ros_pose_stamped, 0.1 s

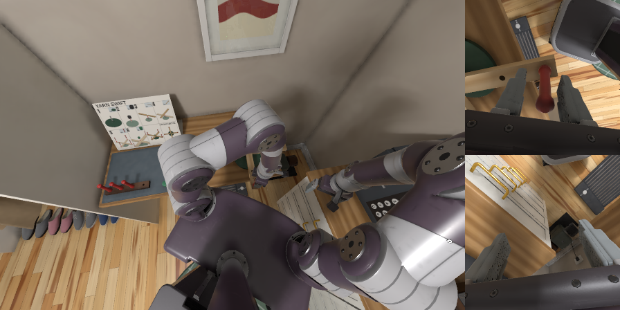R 325 -230 244, -1 1 -100, 0 100 1, 94. L 312 20 142, -1 7 -100, -99 -13 0, 44. Base. Camera 35 26 879, 43 20 -88, 42 -91 -1
right_pose: {position: {x: 0.3254, y: -0.2296, z: 0.2443}, orientation: {x: 0.001, y: -1.000, z: -0.007, w: 0.004}}
right_gripper: {position: 0.0940}
left_pose: {position: {x: 0.3116, y: 0.0203, z: 0.1422}, orientation: {x: -0.752, y: 0.659, z: 0.024, w: 0.024}}
left_gripper: {position: 0.0436}
base: {forward: 0.0000, left: 0.0000, turn_left: 0.000}

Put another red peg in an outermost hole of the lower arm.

right_pose: {position: {x: 0.3254, y: -0.2295, z: 0.2442}, orientation: {x: 0.001, y: -1.000, z: -0.006, w: 0.004}}
left_pose: {position: {x: 0.3117, y: 0.0201, z: 0.1464}, orientation: {x: -0.752, y: 0.659, z: 0.024, w: 0.024}}
base: {forward: 0.0000, left: 0.0000, turn_left: -0.001}
